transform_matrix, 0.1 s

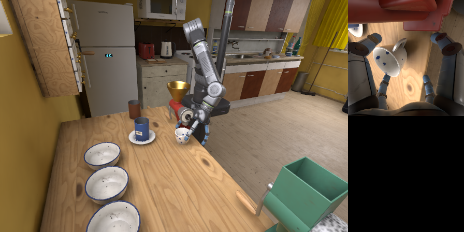R 345 -291 39, -2 -47 -88, 74 59 -33, 139, tips 0 -75 147, 76 0 147, 0 79 146, -74 0 147. Camera 932 -685 532, -78 39 -49, 43 90 5
matrix: -0.676 0.737 -0.019 0.345 0.657 0.590 -0.469 -0.291 -0.334 -0.330 -0.883 0.039; gripper: 0.139; thumb: 0.000 -0.075 0.147; index: 0.076 0.000 0.147; middle: 0.000 0.079 0.146; ring: -0.074 0.000 0.147

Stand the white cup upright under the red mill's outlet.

matrix: -0.676 0.737 -0.022 0.345 0.659 0.591 -0.466 -0.291 -0.331 -0.329 -0.884 0.040; gripper: 0.137; thumb: 0.000 -0.075 0.146; middle: 0.000 0.077 0.146; ring: -0.075 0.000 0.146
